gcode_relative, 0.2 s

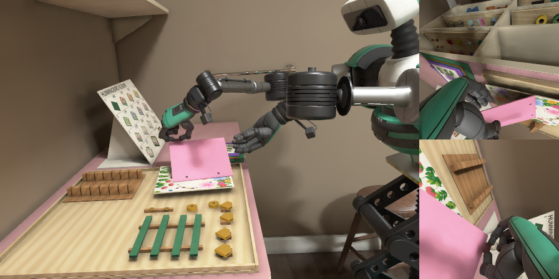R 708 -145 106, 7 -55 -83, 99 14 -1, 4, tips 17 32 106, 18 60 107, 6 44 70, -10 41 63, -21 40 57. L 517 -107 95, 93 33 -18, -10 66 74, 36, tips 15 -21 124, 21 -73 125, 4 -72 125, -13 -73 121, -27 -75 109. Base. Camera 545 903 385, 6 -96 -26, -100 -4 -7

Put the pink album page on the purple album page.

T1 G91 G1 X-0.7 Y9.3 Z15.9 A-6.7 B-0.6 C0.0 S0.9
T2 G91 G1 X2.9 Y0.3 Z-1.3 A0.0 B0.0 C0.0 S36.3
